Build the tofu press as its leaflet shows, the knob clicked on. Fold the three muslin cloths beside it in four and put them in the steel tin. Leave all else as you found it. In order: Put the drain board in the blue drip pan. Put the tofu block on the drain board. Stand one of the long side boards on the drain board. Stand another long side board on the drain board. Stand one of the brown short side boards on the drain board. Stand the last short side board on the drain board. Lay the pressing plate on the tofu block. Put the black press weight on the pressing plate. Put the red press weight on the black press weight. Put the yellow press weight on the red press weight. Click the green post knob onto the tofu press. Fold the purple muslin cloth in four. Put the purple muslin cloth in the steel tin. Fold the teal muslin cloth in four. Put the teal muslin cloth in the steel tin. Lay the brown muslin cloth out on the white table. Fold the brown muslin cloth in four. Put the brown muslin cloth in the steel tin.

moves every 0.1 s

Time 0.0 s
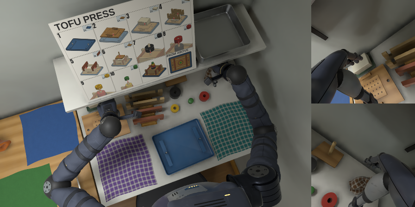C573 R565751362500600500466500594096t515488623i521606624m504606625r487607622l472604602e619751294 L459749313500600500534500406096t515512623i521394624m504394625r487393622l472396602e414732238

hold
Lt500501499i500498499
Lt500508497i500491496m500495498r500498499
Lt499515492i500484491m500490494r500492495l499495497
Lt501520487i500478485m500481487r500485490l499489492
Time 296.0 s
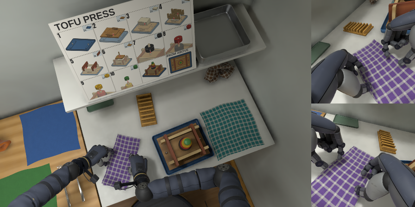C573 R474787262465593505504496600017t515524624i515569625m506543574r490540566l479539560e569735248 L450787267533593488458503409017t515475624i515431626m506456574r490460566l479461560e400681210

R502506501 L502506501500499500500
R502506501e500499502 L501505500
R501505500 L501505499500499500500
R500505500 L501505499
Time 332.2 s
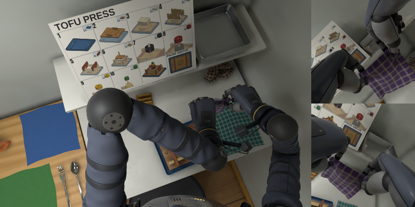C573 R562692309476596514473479594000t515540623i516556624m507544566r490542558l478541553e621719271 L541692305493589545500545411000t515461623i516446624m507455562r490457556l478458551e479616278

R500498502e504496500 L500498502
R502496504e508493501 L502496504
R504495506e510490501 L504495505
R505494507e511489501 L505494506
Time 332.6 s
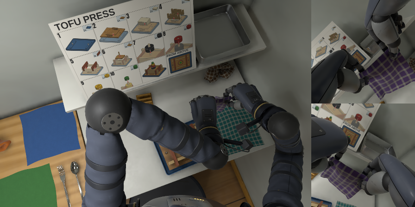C573 R563691310476596514473479594000t515540623i516556624m507544566r490542558l478541553e624717271 L541691306493589545500545411000t515461623i516446624m507455562r490457556l478458551e479616278

R505491508e514486500 L505492508
R505490510500499500500e516483500 L505491510500499500500
R506489512e518481499 L506489511
R508489513e517480499 L508488512
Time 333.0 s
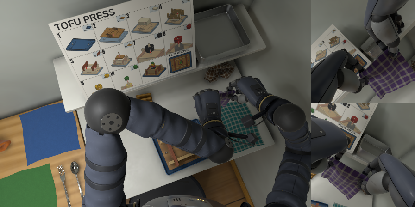C573 R565687314476596514472480594000t515540623i516556624m507544566r490542558l478541553e630709271 L544687310492589545501545411000t515461623i516446624m507455562r490457556l478458551e479616278

R509487514e516479499 L509486514
R509485516500499501500e514479500 L509486516
R510483517e508482503 L509484517500499500500
R511483519501499500500 L510483518
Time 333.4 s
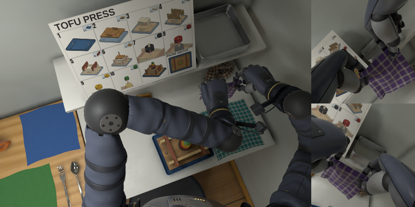C573 R569681321476596513472480594000t515540623i516556624m507544566r490542558l478541553e636701272 L548681317492589545502545411000t515461623i516446624m507455562r490457556l478458551e479615277

R511482521501499500500 L512481520501499499500e501508508
R512480522 L513481521e502513512
R513480523500499500500 L513480522500499500500e503516513
R513480523t500503499i500497499 L513480522e504519514
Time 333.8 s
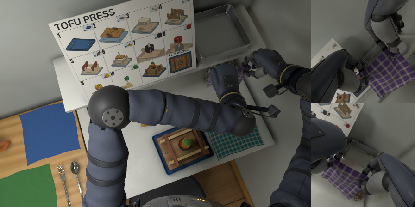C573 R574672331476596513470479593000t515540623i516556624m507544566r490542558l478541553e635695275 L553672326491589545503545411000t515461623i516446624m507455562r490457556l478458551e480620281

R512480522 L513480521e505520514
R512481521501499500500t501504499i501495499m500500499 L512481521501499500500e507519512
R510483520t500503499i500497499m500501499r500500499l501500499 L509483520e508514508
R508486519 L507486519e507511506
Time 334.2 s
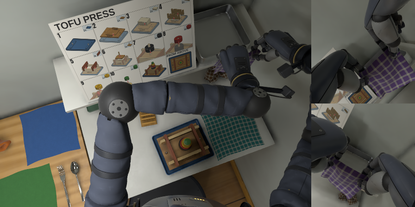C573 R580664340475596513469479593000t515541624i516556625m507544565r490542558l478541553e633688279 L558664335491589545504545411000t515461623i516446624m507455562r490457556l478458551e483627286

R504489519500500500500 L505490518e506512506
R502492519m500500501l500500501 L503492519
R500494519r500500501 L500495520
R499495520 L498496520
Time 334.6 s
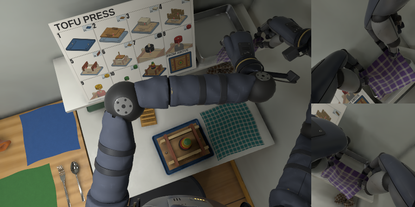C573 R581660349475596513468480593000t515541623i516556625m507545565r490542558l478541553e629683283 L560660344491589545504545411000t515461623i516446624m507455562r490457556l478458551e485631288

R497497520 L497498519
R495499521 L496499520500499499500
R495500521 L495499521
R495501519 L495500520
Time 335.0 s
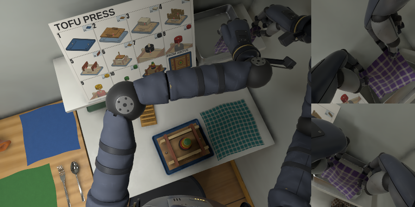C573 R579660358475596513468480593000t515541623i516556625m507545566r490542559l478541553e625680286 L558660353491589544505545411000t515461623i516446624m507455562r490457556l478458551e485634289

R496503515 L496503515
R498505511 L497506510
R499503505 L499504505
R499501501
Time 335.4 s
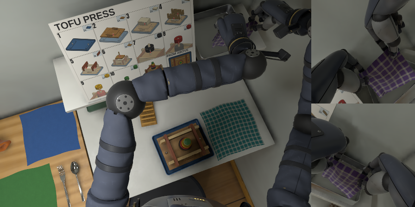C573 R578661363475596513468480593000t515541623i516556625m507545566r490542559l478541553e622680287 L557662358491589544505545411000t515461623i516446624m507455562r490457556l478458551e485636290

hold
hold
hold
R500500500
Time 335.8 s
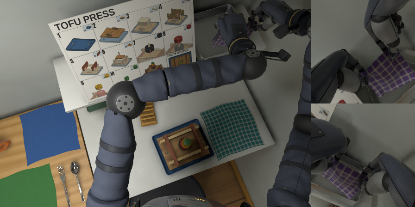C573 R578661363475596513469479593000t515541623i516556625m507545566r490542559l478541553e622680287 L557662358491589545505545411000t515461623i516446624m507455562r490457556l478458551e485636290

L499499500
R499499500 L499499500
R499499500 L499499500
hold
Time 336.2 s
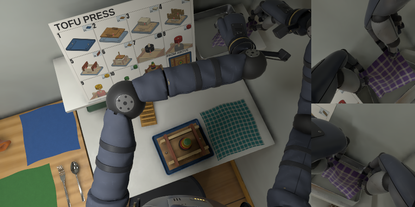C573 R578661363475596513469479593000t515541623i516556625m507545566r490542559l478541553e622680287 L557661358491589545505545411000t515461623i516446624m507455562r490457556l478458551e484636290

hold
hold
hold
hold
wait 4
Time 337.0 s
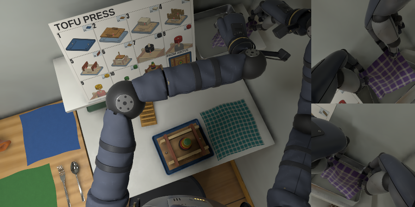C573 R578661363475596513469479593000t515541623i516556625m507545566r490542559l478541553e622680287 L557661358491589545505545411000t515461623i516446624m507455562r490457556l478458551e484636290

R500506501 L499506501
R499512503 L499512503
R499515503 L499515504e498515507
R499515503 L499515503e498519509
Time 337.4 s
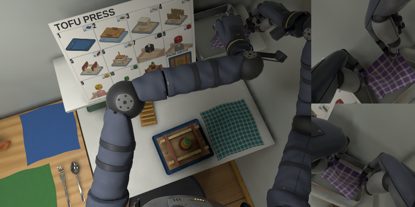C573 R578665363475596513469479593000t515541623i516556625m507545566r490542559l478541553e622682287 L557664358491589545505545411000t515461623i516446624m507455562r490457556l478458551e484639292

R499514504 L499515504e498515507
R499514505 L499514505
R499512506 L498512506
R498511508 L498511507
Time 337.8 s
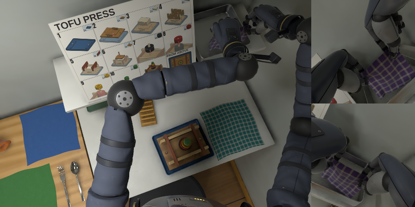C573 R577671366475596513469479593000t515541623i516556625m507545566r490542559l478541553e623686286 L556671360491589545505545411000t515461623i516446624m507455562r490457556l478458551e483644294

R497509510 L497509510
R497509511 L497509511
R497509511 L497509511
R497509511 L497509511
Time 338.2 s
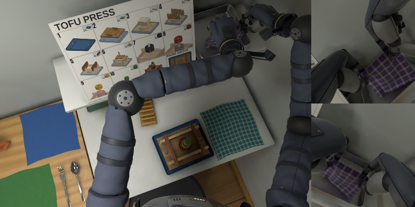C573 R576675370475596513468479593000t515541623i516556625m507545566r490542559l478541553e620687287 L555675365491589545505545411000t515461623i516446624m507455562r490457556l478458551e483647295

R497509510 L498508511e501511503
R498509510 L498509511e501516504
R498508511 L497509510
R497508512 L497509511
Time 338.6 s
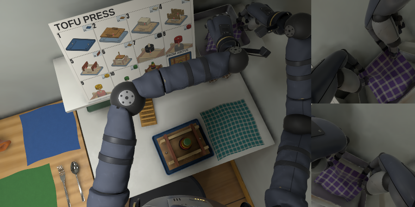C573 R575679375475596513469479593000t515541623i516556625m507545566r490542559l478541553e618687288 L554680370491589544505545411000t515461623i516446624m507455562r490457556l478458551e484652297

R496508511 L497508511
R497509510 L497509511
R498509511 L497509510
R498509511 L497509511
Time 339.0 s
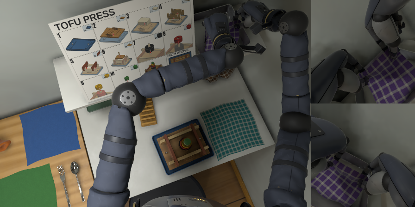C573 R574683379475596513469479593000t515541623i516556625m507545566r490542559l478541553e615687290 L553683374491589545505545411000t515461623i516446624m507455562r490457556l478458551e484655297

R497508511 L498509511
R497508511 L497509511
R497509511 L497508511
R497509511 L497508511
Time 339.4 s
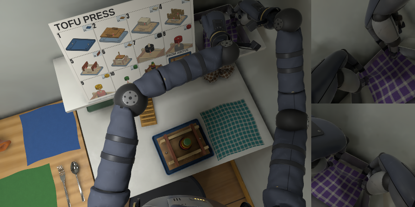C573 R573687384475596513468479593000t515541623i516556625m507545566r490542559l478541553e612687291 L552687379491589545505545411000t515461623i516446624m507455562r490457556l478458551e485658297

R498509510 L498509510
R498509511 L498509510
R497509511 L497508511
R497508511 L497508511
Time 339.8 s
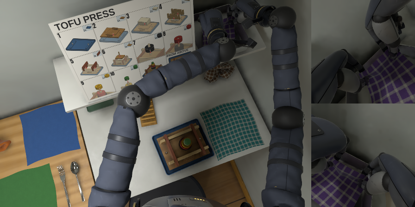C573 R572691390475596513468479593000t515541623i516556625m507545566r490542559l478541553e608685293 L551691385491589545505545411000t515461623i516446624m507455562r490457556l478458551e487661298

R497508510 L497509510
R497507509 L497508509
R498507508 L498506508
R499506507 L499505507
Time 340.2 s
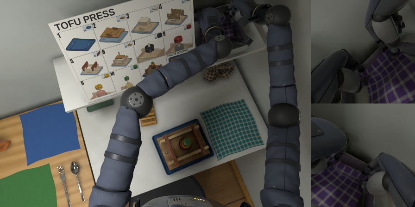C573 R570694394475596513468479593000t515541623i516556625m507545566r490542559l478541553e604684294 L549694389491589545505545411000t515461623i516446624m507455562r490457556l478458551e489663297

R499504505 L499505505
R499502503 L499503504
R499501502
hold
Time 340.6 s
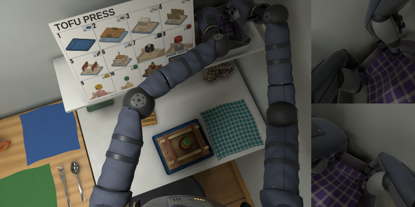C573 R570696396475596513469479593000t515541623i516556625m507545566r490542559l478541553e603683294 L549696391491589545505545411000t515461623i516446624m507455562r490457556l478458551e490665297

hold
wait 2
Rt500499500i500499500m500500502r500499502l501499501 Lt501496498i501505498m500500502r500501502l500501501
Rt500494501i499504501m499499505r500500503l500500502 Lt501503500i500497500m499502506r500501503l501501503
Rt500490501i499507501m499500505r500498506l501498504 Lt500508501i499492501m499503508r500502508l501503506
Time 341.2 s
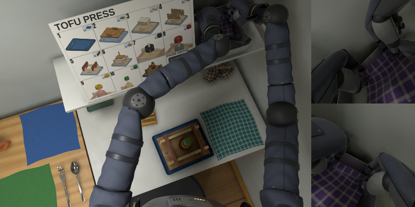C573 R570696396475596513469479593000t515539624i516557625m507544568r490542560l479540554e603683294 L549696391491589545505545411000t515462623i517445624m507455565r490458558l478459552e490665297

Rm500499506l500499502 Lt500509502i499491502m499501508r500501505l501502507
Rm500499504l500500502 Li499493501m500500505
Rm500499503r500500502l500500502 Lt500503501m500499503r500500502
Rt500499500m500500501 Li499500500m500500502l500500502
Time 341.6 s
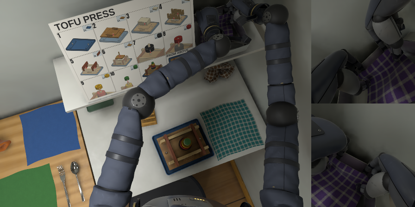C573 R570696396475596513469479593007t515531624i515563626m506543574r490540565l478540557e603683294 L549696391491589545505545411008t515470624i516437625m506457572r490459563l479461558e490665297

Lr500500502l500500501
Rl500500501 Lm500500501r500500502
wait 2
R500497500 L500497500
R500493500 L500494500
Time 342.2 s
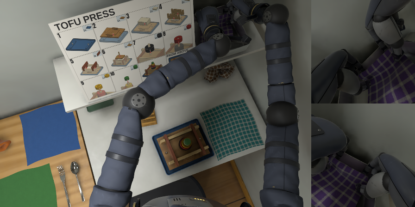C573 R570695396475596513469479593008t515530624i515563626m506543574r490540566l478539559e603683295 L549695391491589545505545411009t515470625i515437626m506457574r490460566l478461560e490664297

R499491500 L499492500
R499490501 L499491500
R500490501 L499490501
R500489501 L500490501
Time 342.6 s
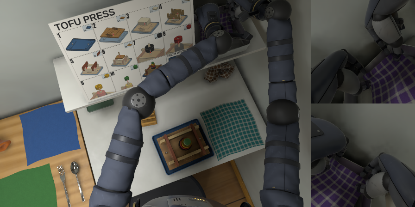C573 R570691396475596513469479593008t515530624i515563626m506543574r490540566l478539559e602679295 L549691391491589545505545411009t515470625i515437626m506457574r490460566l478461560e490663297

R500490501 L500490501
R500490501 L500489501
R500490500 L499489501e501491498
R499490499 L499490500
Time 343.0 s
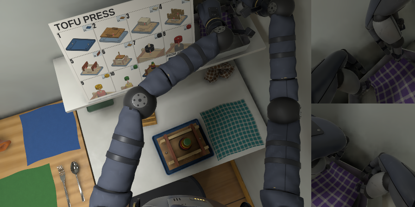C573 R570687397475596513469479593008t515530624i515563626m506543574r490540566l478539559e601676296 L549687392491589545505545411009t515470625i515437626m506457574r490460566l478461560e491660296

R500490498 L499491498
R501491497 L500492496
R502492494 L501492493
R502493490 L502492490
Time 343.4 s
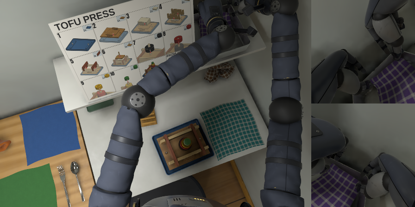C573 R570683395475596513469479593008t515530624i515563626m506543574r490540566l478539559e602675295 L549683389491589545505545411009t515470625i515437626m506457574r490460566l478461560e490658296

R503493487 L502492487
R504491485 L502491485
R504491482 L502490482500500501500
R504490480 L503490480
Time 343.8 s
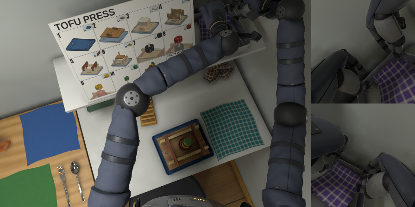C573 R572680389475596514469479593008t515530624i515563626m506543574r490540566l478539559e607679294 L550680384491589545505546411009t515470625i515437626m506457574r490460566l478461560e487655297

R505489479 L503489479
R505488478 L503488478
R504489479 L504489479e494489498
R504490481 L503490480e496489498
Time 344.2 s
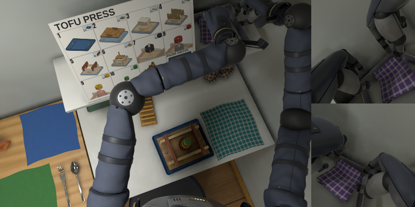C573 R574675379475596514469479593008t515530624i515563626m506543574r490540566l478539559e613682291 L552675374490589545505546411009t515470625i515437626m506457574r490460566l478461560e483651296

R504490483e513500495 L502490482e496491498
R504491484 L502492484e497493498
R503492486 L503493487
R502494488 L502494488
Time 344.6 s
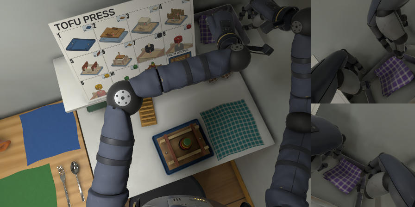C573 R576671372475596514469479593008t515530624i515563626m506543574r490540566l478539559e618683289 L553671367490589545505546411009t515470625i515437626m506457574r490460566l478461560e482648296

R502495490 L501495490
R502496492 L501495492
R501497494 L501496494
R500498496 L501498495
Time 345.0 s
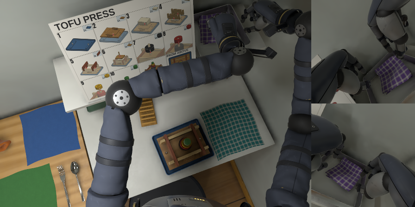C573 R576670369475596513469479593008t515530624i515563626m506543574r490540566l478539559e620683288 L553670364490589545505546411009t515470625i515437626m506457574r490460566l478461560e482646295

R500498498
hold
hold
hold
R500500498t500496500i500504500 L500499498t500503500i500496500
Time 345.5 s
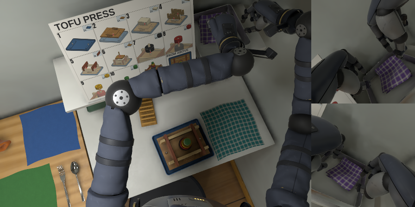C573 R577669369475596513469479593008t515530624i515563626m506543574r490540566l478539559e620683288 L553670363490589545505545411009t515470625i515437626m506457574r490460566l478461560e482646295

R501501495t500491500i500509500 L500500495t500508500i500491500
R503501491 L501500490
R504501487 L501501486
R506501482 L501501481
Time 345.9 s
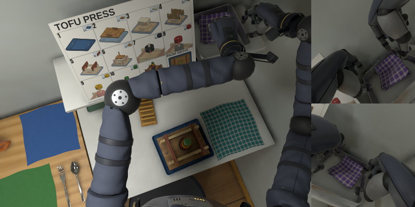C573 R578670366475596513469479593020t515522624i515572626m506543574r490540566l478539559e623685286 L553670360490589545505546411020t515478625i515428626m506456574r490460566l478461560e481646295

R506502477 L502502477
R508502473 L503503472e497495499
R509503470 L503503469e498494498
R509503468 L502503467e499497499
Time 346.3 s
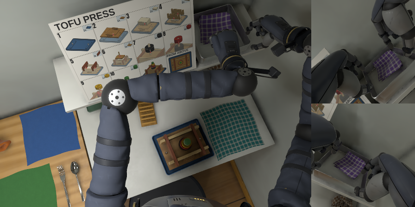C573 R581671354475596514469479593021t515522624i515572626m506543574r490540566l478539559e629690281 L555671348491589545505546411021t515478625i515428626m506456574r490460566l478461560e479644295

R509504468t500496500i500504500 L501504467499501500500t500503500i500497500e498497499
R509507470499501499500t500493500i500507500 L497507471498502499500t500508500i500493500
R509511472498502499500 L492511475498504499500t500507500
R509514474498503499500 L487515480497506499500
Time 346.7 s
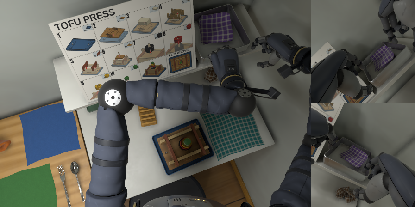C573 R585674341476596513470480593029t515516624i515578626m506543574r490540566l478539559e637694274 L554674335493589544502545410030t515484625i515422626m506456574r490460566l478461560e476645295

R509517475498504499500t500498500 L484517483496507499500
R509519476497504499500 L483518483495507498500
R510518476497505499500 L483518483495507498500
R510518475498505499500 L483518483496508499500
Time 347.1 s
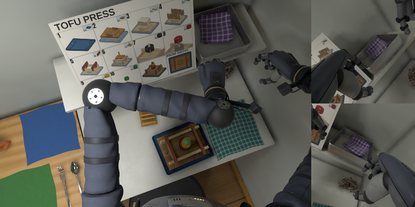C573 R589682331479597512476483596032t515514624i515579626m506543574r490540566l478539559e644699264 L547682328500592539494539408032t515485625i515421626m506456574r490460566l478461560e465650297

R510518475498505499500 L483518484496508499500
R509520477497506499500 L486520486495508499500e474511499
R508522478497508498500 L491521490495508500500e479510499
R507525480496510498500 L497523495494509501500
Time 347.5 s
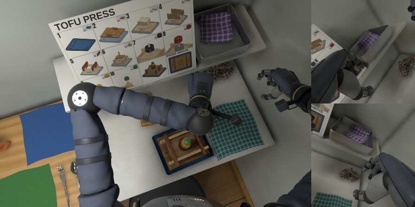C573 R593690320481598511486486598032t515514624i515579626m506543574r490540566l478539559e650703253 L541690322505594533483534407032t515485625i515421626m506456574r490460566l478461560e454655296

R506528482496512497500 L503525499493509502500
R505530484496513497500 L506526502493510503500
R504530484496514497500 L506526503494510503500
R504530483496515497500 L506526503494510503500
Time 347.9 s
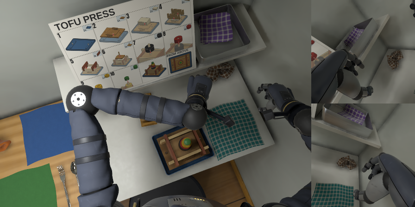C573 R596703313487599509504492600032t515514624i515579626m506543574r490540566l478539559e653705244 L543701322506597523468524408032t515485625i515421626m506456574r490460566l478461560e451661297

R504529483496515496500 L507526502493510503500e499512501
R504529483496514496500 L507526502493510502500e499509500
R504530484496514497500 L507526503494510502500e500511501
R504530484497514497500 L507525503494509503500
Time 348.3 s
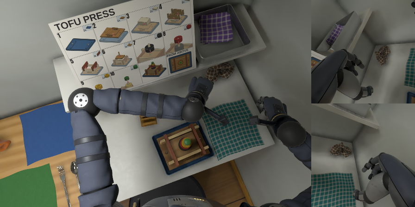C573 R598714306493600506523496597032t515514624i515579626m506543574r490540566l478539559e653708239 L546712322504599514455514412032t515485625i515421626m506456574r490460566l478461560e451666297

R504528484497514497500e504497491 L507524502494509503500
R504527485496512497500e504501497 L506524501494509502500
R504521489497510497500 L505519503495507501500
R503518492497508498500 L504515503496506501500
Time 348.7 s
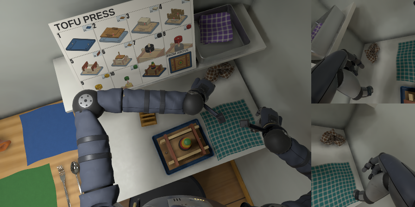C573 R600727299498600502543499590032t515514624i515579626m506543574r490540566l478539559e654709236 L549723323502600503443504418032t515485625i515421626m506456574r490460566l478461560e453672298

R502514493498507498500 L503512501497505501500
R501509495499505499500 L502507500499503501500
R500505497499503500500 L501505500499501501500
R501503499
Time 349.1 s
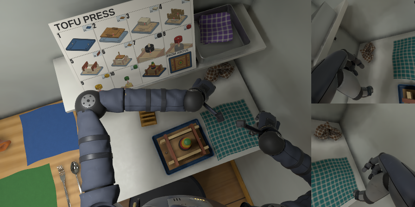C573 R601732297500600500550500587032t515514624i515579626m506543574r490540566l478539559e653711235 L550727323500600500439500421032t515485625i515421626m506456574r490460566l478461560e454674298

hold
R500500500
hold
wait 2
B500500495
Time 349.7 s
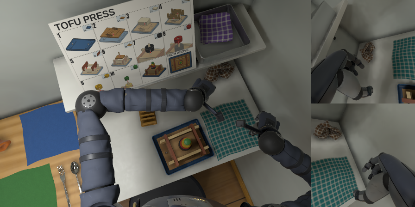C573 R601732297500600499550501586032t515514624i515579626m506543574r490540566l478539559e653711235 L550727323500600500439500421032t515485625i515421626m506456574r490460566l478461560e454674298

B500500481
L501500499500501500500 B500500463
R502500499 B500500450
B500500447
